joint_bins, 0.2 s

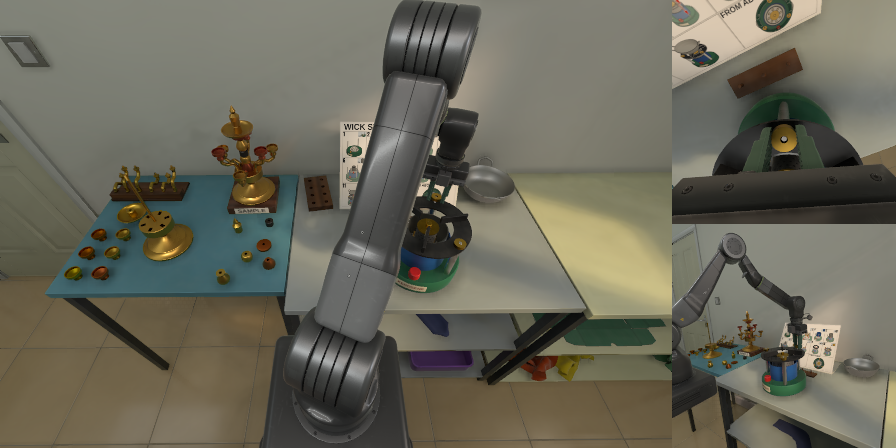R joints 24 49 74 0 56 -4, 556 -290 972, 1 0 -100, -34 -94 0, 27. Torso joints 535. Base. Head 0 48. Camera -88 -2 1575, 67 0 -75, 0 -100 0

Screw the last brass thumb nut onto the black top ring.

127 128 128 127 128 211 54 128 128 128 128 128 128
